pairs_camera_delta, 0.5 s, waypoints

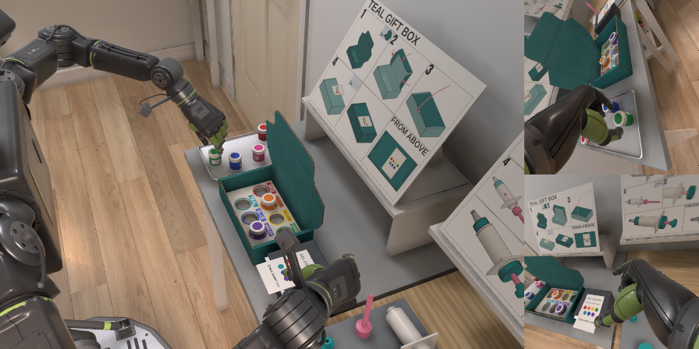R 96 156 894, -21 0 98, 96 -20 21, 64, tips 15 -6 124, 16 101 125, 6 44 74, -10 40 66, -21 39 59. L -131 -75 1381, 18 57 80, -72 -47 51, 24, tips 16 -20 124, 15 -74 126, 7 -44 74, -10 -40 66, -22 -39 59. Base. Camera 951, -1 -73 -68

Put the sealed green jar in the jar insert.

R: position x=+1 y=+0 z=+0 grip=+1 thumb thumb_x=+0 thumb_y=-1 thumb_z=+0 index index_x=+0 index_y=+0 index_z=+0 middle middle_x=+0 middle_y=+0 middle_z=+0 ring ring_x=+0 ring_y=+0 ring_z=-1 little little_x=+0 little_y=+0 little_z=+0 | L: position x=+1 y=+13 z=+14 grip=+3 thumb thumb_x=+0 thumb_y=+2 thumb_z=+0 index index_x=+0 index_y=-2 index_z=+0 middle middle_x=+0 middle_y=+0 middle_z=-1 ring ring_x=+0 ring_y=+0 ring_z=-1 little little_x=+0 little_y=+0 little_z=+0 | base forward=+0 left=+0 turn_left=-0.1
